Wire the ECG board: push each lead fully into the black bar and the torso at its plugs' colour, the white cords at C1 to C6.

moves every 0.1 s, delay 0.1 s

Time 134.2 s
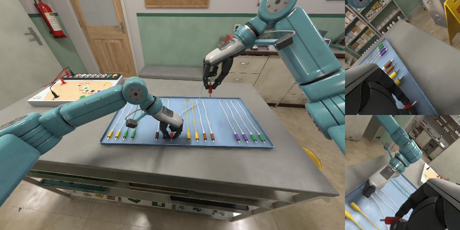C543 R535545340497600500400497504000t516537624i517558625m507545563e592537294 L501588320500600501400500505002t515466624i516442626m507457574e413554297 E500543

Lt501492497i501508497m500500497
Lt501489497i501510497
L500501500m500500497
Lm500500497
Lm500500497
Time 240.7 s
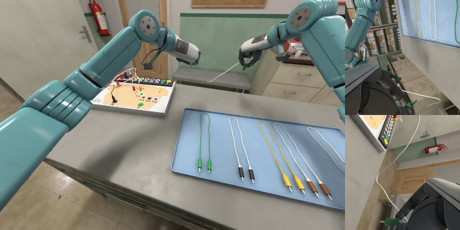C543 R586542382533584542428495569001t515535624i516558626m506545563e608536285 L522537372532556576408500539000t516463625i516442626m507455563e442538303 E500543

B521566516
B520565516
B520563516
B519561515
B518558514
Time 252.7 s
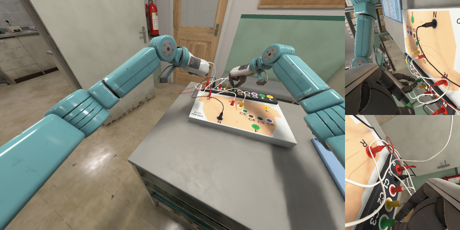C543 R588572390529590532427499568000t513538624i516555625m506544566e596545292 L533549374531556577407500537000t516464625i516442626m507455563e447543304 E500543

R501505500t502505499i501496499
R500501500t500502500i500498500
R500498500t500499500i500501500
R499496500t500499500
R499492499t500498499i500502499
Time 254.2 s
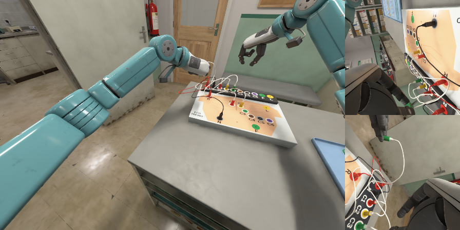C543 R583538379526592530423501564010t515529624i515565626m507545572e597528290 L533549374531556577407500537000t516464625i516442626m507455563e447543304 E500543

R445493473492487503500 L495500494500498500500
R442498474492487503500m500499501 L489500487501496500500
R442500474492486503500 L482501479502494500500
R443501474492486503500m500499501 L478501473501493499500
R443501474492486503500e479499509 L476501470501492499500
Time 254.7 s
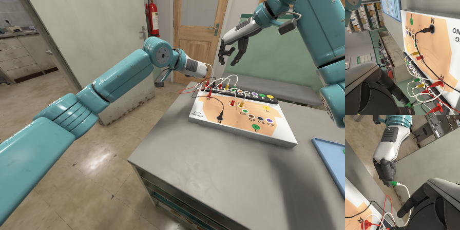C543 R554534365515596523410504543010t515529624i515564626m507544574e592528293 L528549367526554580405500531000t516464625i516442626m507455563e438545304 E500543

R442500474492486503500e477497508 L476500470501492500500
R443499474492487503500 L476501469501491500500
R443500475492487503500 L476501470501491500500
R445500476492487503500 L476501470502492500500t500490497
R448500477492487503500e471495504 L476500471502492500500
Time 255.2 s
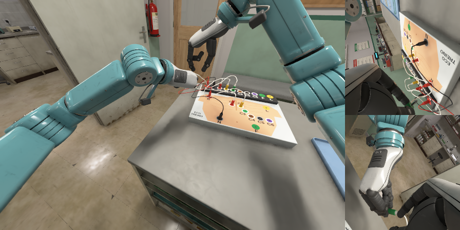C543 R522535351506599511402503519010t515529624i515564626m507543574e579528298 L514549351513552584401500516000t516464625i516442626m507455563e422551301 E500543

R457500480494489503500e477492503 L478500472501492500500
R466499484495492502500e482494500 L481500475501493500500
R476500489497495502500e484498502 L486501482500494500500
R485500494498497501500e489500501 L490501489500496500500
R493500498499498501500 L495500495
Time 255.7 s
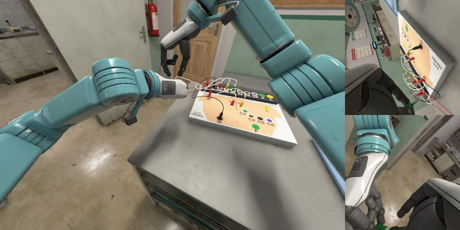C543 R503534343501600503400501504010t515529624i515564626m507543574e567525300 L503549339503550587400500503000t515464625i516442626m507455563e414554298 E500543

R498500499
hold
hold
hold
hold
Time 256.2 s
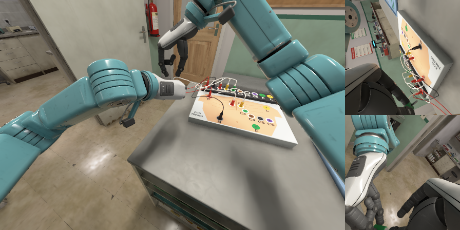C543 R502534342500600502400500502010t515529624i515564626m507543574e565525300 L502549338502550587400500502000t515464625i516442626m507455563e413554297 E500543

R501506501499501501500
R502513501498502503500
R502518501498502504500
R502519501499502503500
R501517500499502502500
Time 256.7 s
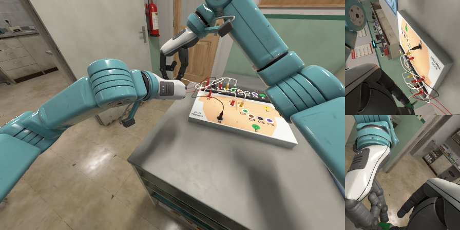C543 R503540343496600500400496505010t515529624i515564626m507543574e568530300 L502549338502550587400500503000t515464625i516442626m507455563e413553297 E500543

R501514500
R500509500
R499505500
hold
hold
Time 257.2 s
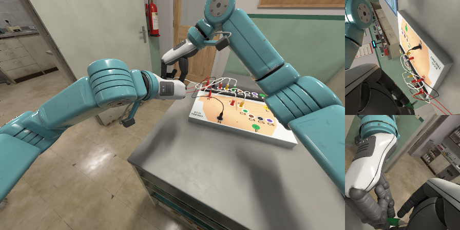C543 R503545343495600499400495506010t515529624i515564626m507543574e570535300 L502549338502550587400500503000t515464625i516442626m507455563e413554297 E500543

Rt500503500i500496500
Rt501505500i501494500
Rt501505500i501494500
Rt500505500i501494500
Rt500505500i501494500
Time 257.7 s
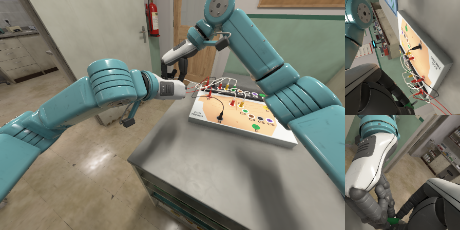C543 R503545343495600499400495506003t515533625i516559626m507543574e570535300 L502549338502550587400500503000t515464625i516442626m507455563e413554297 E500543

Rt500503499i500495499
Rt501509497i501490496m500500498
Rt502515494i503485493m500500497
Rt502516494i503485493m500500497
Rt502517494i503484494m500500497
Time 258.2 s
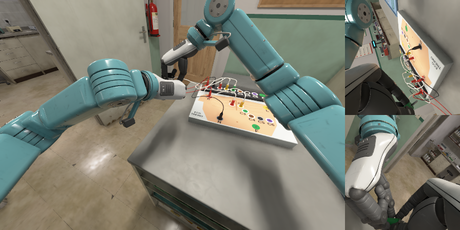C543 R503545343495600499400495506000t515535624i517557625m507543572e570535300 L502549338502550587400500503000t515464625i516442626m507455563e413554297 E500543

Rt501516495m500500497
Rm500500497
Rm500500497
hold
Rm500500497 Lt500495498i501506498
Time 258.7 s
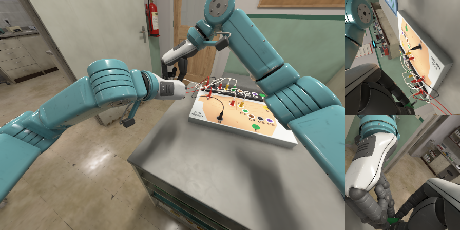C543 R503545343495600499400495506000t515536624i517557626m507544568e570535300 L502549338502550587400500502000t515464625i516442626m507455563e413554297 E500543

Lt501500500i500501500
Rt502515495m500500497 Lt500501500i500499500
Lt500502500i500498500
Lt500502500
Rm500501499 Lt500503500i500498500
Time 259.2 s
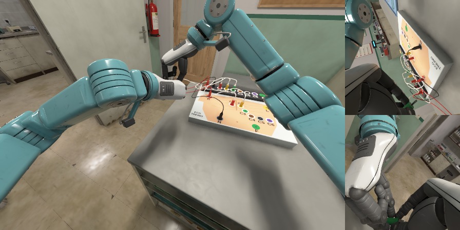C543 R503545343495600499400495506000t515536624i517557626m507544564e570535300 L502549338502550587400500502003t515466625i516440626m507455563e413554297 E500543

Lt500505500i499495499m500502503
Lt500504500i499496499m500502505
Lt500502500m500501507
Li500499500
L500499498i500501500
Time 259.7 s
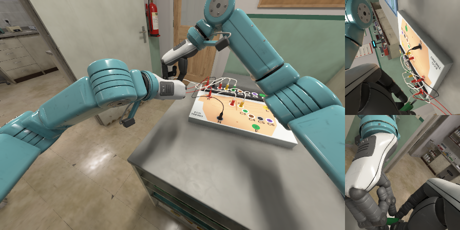C543 R503545343495600499400495506000t515536624i517557626m507545563e570535300 L502549338502550587400500502009t515470625i515435625m507457569e413554297 E500543

L500497493m500500502
L500492486m500500502
L499488480m500500502
R503501500501500500500 L491488479m500500502
R508502500502501500500 L478491485m499500502e479491492
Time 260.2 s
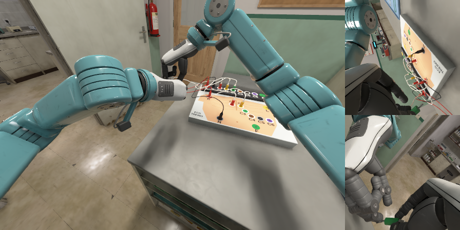C543 R503545343495600500400495506000t515536624i517557626m507545563e570535300 L501545332503550587400500503008t515470625i515436625m507457572e413552298 E500543

R517503501503502499500 L471495492
R527504502505503499500 L473498496m500499501
R538506503507504498500t503515495 L487501501499501501500
R549509504508505497500 L505502508499502501500
R556510504510506497500e547510483 L521504514499504500500
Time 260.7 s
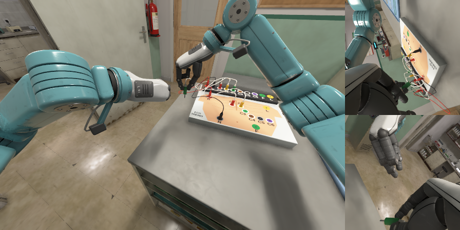C543 R517548344498600509401497511000t516536624i517557626m507545563e581539298 L491544330503550586400500504009t515470625i515436625m507456574e402550293 E500543

R560511504511507497500e550510478 L531506518499506500500
R562511504511507497500 L538507521499508500500
R562511505511507496500 L544508524498510500500
R562511505511507496500 L547508526498510500500
R562511504511507497500 L548508526499510500500
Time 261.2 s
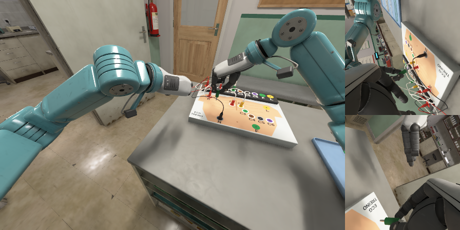C543 R549553346506596529403499523000t516536624i517557626m507545563e605545285 L511547340514553584401500517009t515470625i515436625m507456574e415551299 E500543

R562512504511507497500 L547508526499510500500
R561512504511506496500 L545508525498510500500
R557515505511506496500 L540507522499509500500
R550521505510506497500e523503464 L533506518499507500500
R534526505507504498500 L524504513499505500500
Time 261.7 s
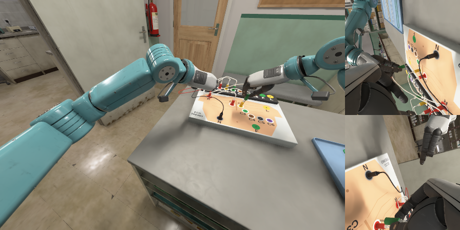C543 R579559348516588545406500534000t516536624i517557626m507545563e622550265 L533551351527555579405500532009t515470625i515436625m507456574e435549303 E500543

R515529504503502499500 L516502509500503500500
R501526503 L509502506500502500500
R498518501
R499509500
hold
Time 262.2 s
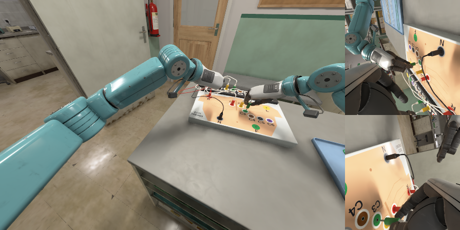C543 R587572350519585549407499537000t516536624i517557626m507545563e626553257 L541553355531556577407500538009t515470625i515436625m507456574e443547303 E500543

hold
R499500500
hold
hold
R500501501501500500500
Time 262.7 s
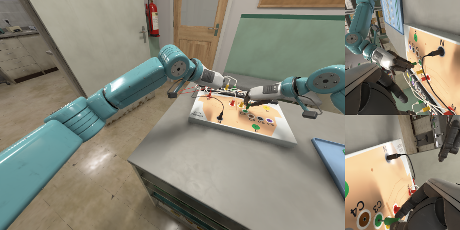C543 R587573350519585549407499537000t516536624i517557626m507545563e626553257 L541553355531556577407500537009t515470625i515436625m507456574e443548303 E500543

R500501501501500501500
R500502500501500501500
R500503500
R500504500
R500504500
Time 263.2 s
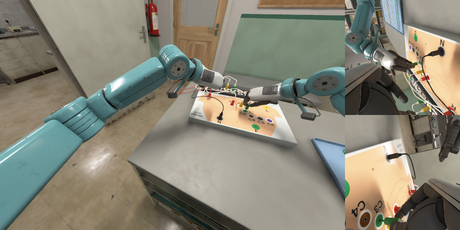C543 R587574350518584551407498537000t516536624i517557626m507545563e626554256 L541553355531556577407500537009t515470625i515436625m507456574e443548303 E500543

Rt504516495
hold
hold
R500502500
R500503500
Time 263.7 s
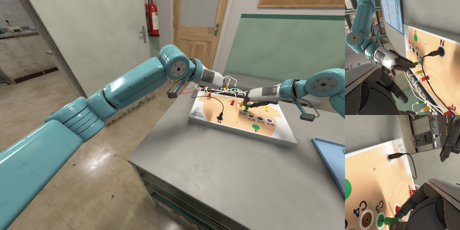C543 R587575350518584551407498537000t517536624i517557626m507545563e626554256 L541553355531556577407500537009t515470625i515436625m507456574e443548303 E500543

R500505500
R500506500
R500507500
hold
hold
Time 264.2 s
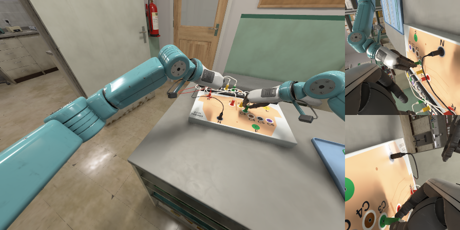C543 R587576350518584551407498537000t516536624i517557626m507545563e627554256 L541553355531556577407500537009t515470625i515436625m507456574e443548303 E500543

hold
R500501500t502508498i501491497
R500500501498500501500t501500500i500499500
R500497502493500503500t500499500i500501500
R501493503487500504500t500499500i500502500
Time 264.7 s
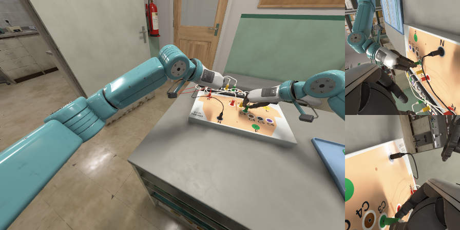C543 R587576350518586549407498537002t516534625i517558626m507545563e626554256 L541553355531556577407500537009t515470625i515436625m507456574e443548303 E500543

R501491504483500505500t500499500i500502500
R501492503484500504500t500498500i500502500
R500496501490500502500t500497500i500503500
R500499500496500501500t500498500i499502500m500499504
Ri499501499m500499506
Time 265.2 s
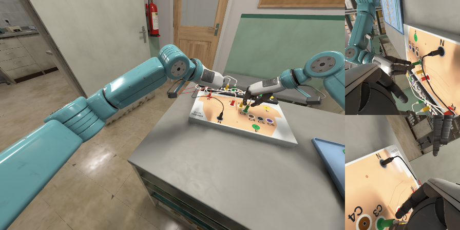C543 R587573350511595528407500537007t516531625i517562626m507545563e621552267 L541553355531556577407500537009t515470625i515436625m507456574e443548303 E500543

Rt499505499i499495499m499499511
Rt499507500i500494500
hold
Rt499505500i500495500
Rt500501500i500495500
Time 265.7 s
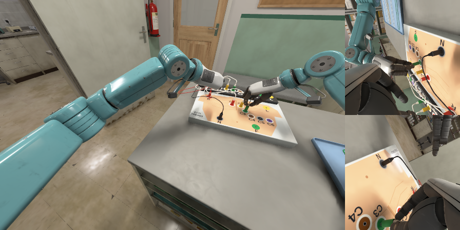C543 R587573350511596528407500537000t515537625i516557626m506543574e621552267 L541553355531556577407500537009t515470625i515436625m507456574e443548303 E500543

Rt501504498i501495498m500500499
Rt501509497i501491496m500500497
Rt502513495i502490495
Rt501512496m501500497
R500502500i502490496m501500497
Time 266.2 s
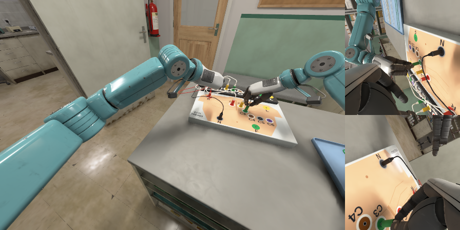C543 R587573350511595528407500537000t515538624i516555625m506543572e621552267 L541553355531556577407500537009t515470625i515436625m507456574e443548303 E500543

R501505500m500500497
R501508499m500500497
R501511499
R502513499m500500497
R502514500
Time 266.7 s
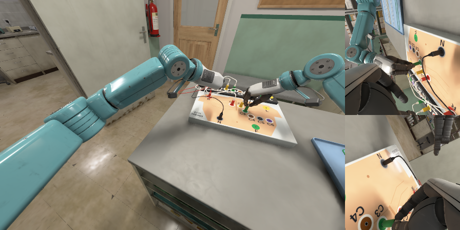C543 R587574350510595529407499537000t513538624i517555625m507544568e621553266 L541553355531556577407500537009t515470625i515436625m507456574e443548304 E500543

R502514500t503506498i501493498m500500497
R500511500
R501511500m500501500
hold
hold
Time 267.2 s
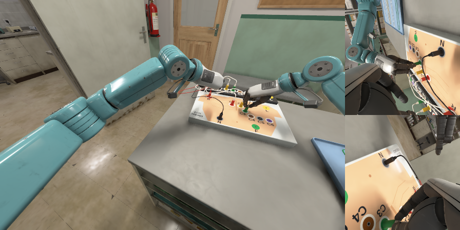C543 R587575350510595529407499537000t513537624i516555625m506544565e621554266 L541553355531556577407500537009t515470625i515436625m507456574e443548304 E500543

R501508501
R500505501t502506499i501495499m500500501
R500502500t500502500i500498500
R499499500t499500500i500501500m500500499
R499496500t500499500i500501500m500500499
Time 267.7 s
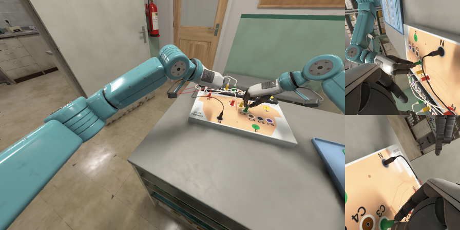C543 R587575350511595528407499537000t513536625i516555626m506544566e621553266 L541553355531556577407500537009t515470625i515436625m507456574e443548303 E500543

R499492499t500498499i500502499
R499489498t500498499i499503499
R499487498t501495500i499507500m500500501 L499500499
R499480498t501494501i499508501m500501503 L494500494496499500500
R499470497t502496501m500501504 L487499488492497501500
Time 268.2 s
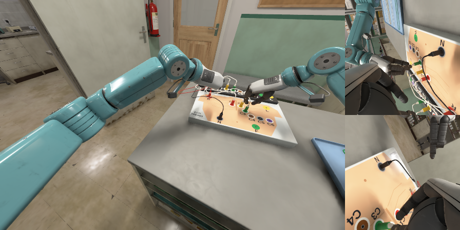C543 R586570349511595528407500537005t513532624i516560625m507545566e621552267 L541553355531557576407500537009t515470625i515436625m507456574e443548303 E500543

R498460497m500499506 L479497481487495503500
R496453497499499500500t501499500e494477513 L473496475483494503500
R482457491497496500500m500499504 L470496472481494503500
R466467483494493501500 L468497471480493504500
R455479478492491501500 L467497470479493504500
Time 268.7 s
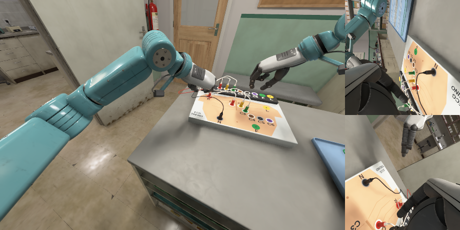C543 R581548346509596525406500534010t515529625i515564626m507544573e618542272 L527552342521577561404504528009t515470625i515436625m507456574e435545303 E500543

R451487476491490501500 L467497470478493504500t500499500i500501500
R450491475490489502500 L467497470478493504500
R450493474490489502500 L467497470478493504500
R452494475490490502500 L467497471479493504500e479494495
R455494477491491501500 L467497471479493504500
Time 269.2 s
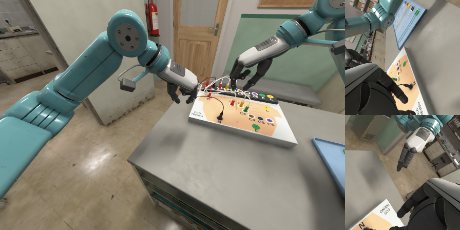C543 R555542332503599510401502515010t515529625i515564626m507544574e609539282 L509551326508595529401504513007t515469625i515437625m507456574e424543302 E500543

R461495480493492501500 L470498474481494504500
R469496484494493501500 L475499478483495503500
R479497490495495501500 L482499484488496502500
R487498494497497501500 L489500490492497502500
R494500497 L495500495496499501500
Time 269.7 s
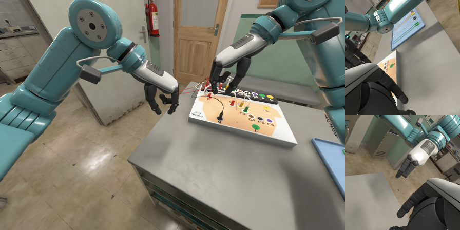C543 R538540324501600499400501503010t515529625i515564626m507544574e600538290 L495550314501600503400501503007t515469625i515437625m507456574e415543300 E500543

R498500499
hold
R500500500
hold
B499499500
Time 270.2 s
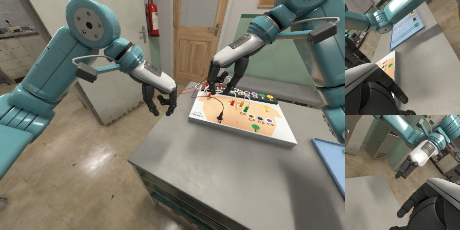C543 R536540324501600499400501503010t515529625i515564626m507544574e599538290 L494550313500600500400500502007t515469625i515437625m507456574e414543300 E500543

B498495499
B497489497
B495484495
B492478493
B490473492
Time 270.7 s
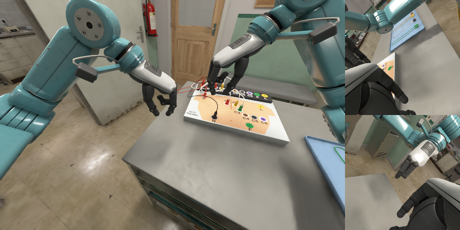C543 R536540323501600499400501503010t515529625i515564626m507544574e597538291 L494550313500600500400500502007t515469625i515437625m507456574e413543300 E500543

B488468491
B487464490
B485460488
B484455487
B482451486
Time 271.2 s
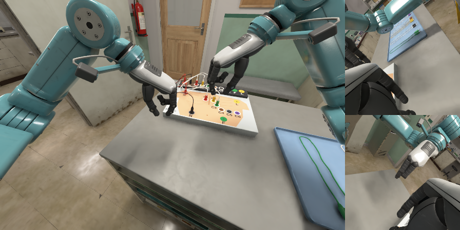C543 R537540324501600499400501503010t515529625i515564626m507544574e596538291 L494550313500600500400500502007t515469625i515437625m507456574e411543300 E500543

B481448485
B479445483
B478442483
B477439482
B477437482
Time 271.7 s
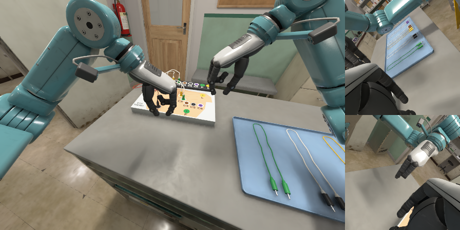C543 R536540324501600499400501503010t515529625i515564626m507544574e595538292 L494550313500600500400500502007t515469625i515437625m507456574e410543300 E500543

B476435481
B475434481
B475433480
B475433480
B475433480
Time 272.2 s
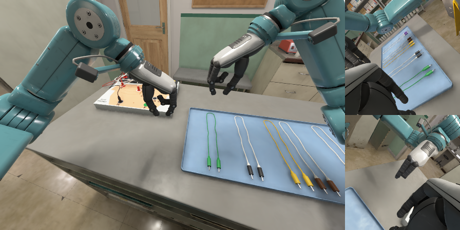C543 R536540324501600499400501503010t515529625i515564626m507544574e594538292 L494550313500600500400500502007t515469625i515437625m507456574e410543300 E500543

B475434481
B476435481
B476436481
B477438482
B478440483
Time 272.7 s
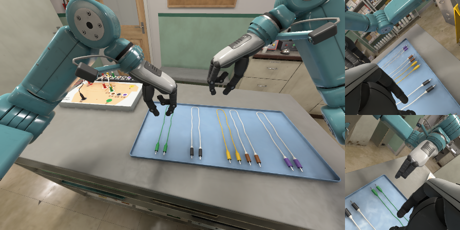C543 R536540324501600499400501503010t515529625i515564626m507544574e594538292 L494550313500600500400500502007t515469625i515437625m507456574e410543300 E500543

B479442483
B480445484
B481449485
B483453486
B484457487
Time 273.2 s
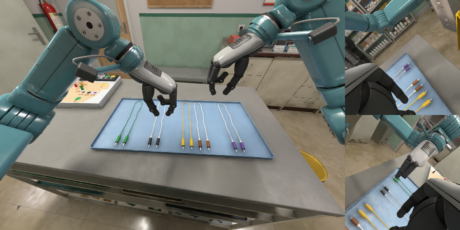C543 R536540324501600499400501503010t515529625i515564626m507544574e595538292 L494550313500600500400500502007t515469625i515437625m507456574e411543300 E500543

B486461489
B487466490
B489471491
B491476493
B493481495
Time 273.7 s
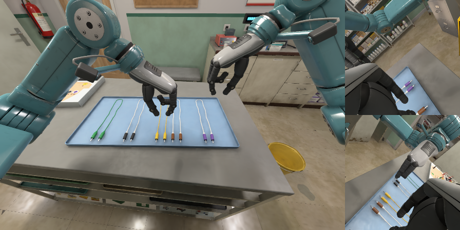C543 R536540324501600499400501503010t515529625i515564626m507544574e597538291 L494550313500600500400500502007t515469625i515437625m507456574e412543300 E500543

B495486496
B497491497
hold
hold
hold
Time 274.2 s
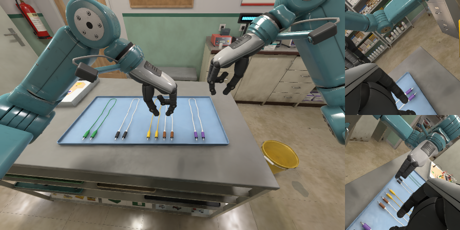C543 R536540324501600499400501503010t515529625i515564626m507544574e598538290 L494550313500600500400500502007t515469625i515437625m507456574e414543300 E500543

L502506503
L504512505
L505520509500501500500
L507526512
L509532515500501500500
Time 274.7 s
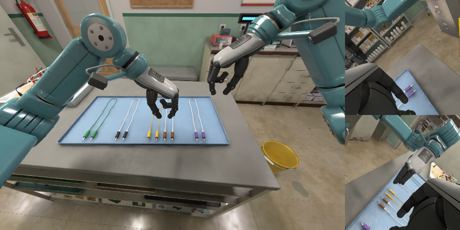C543 R536540324501600499400501503010t515529625i515564626m507544574e599538290 L496557316500600500400500503007t515469625i515437625m507456574e415545300 E500543

L510535516500502500500
L509533514
L507527512500501500500
L505519509
L503512505
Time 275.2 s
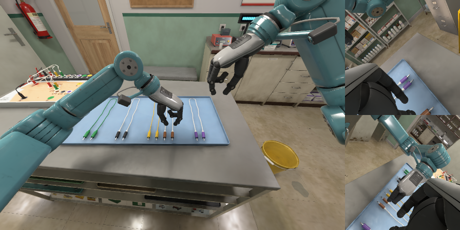C543 R536540324501600499400501503010t515529625i515564626m507544574e599538290 L500572322500600500400500505007t515469625i515437625m507456574e419554299 E500543

L502506502
hold
hold
hold
L500508498
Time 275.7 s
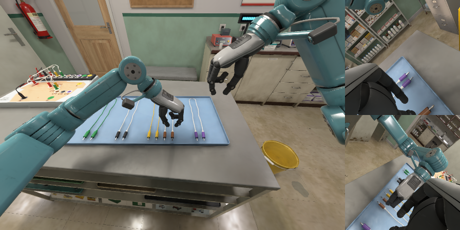C543 R536540324501600499400501503010t515529625i515564626m507544574e599538290 L501575324500600500400500505007t515469625i515437625m507456574e419555299 E500543

L501516495
L501522494500501500500
L501523494
L500521496
L500516498
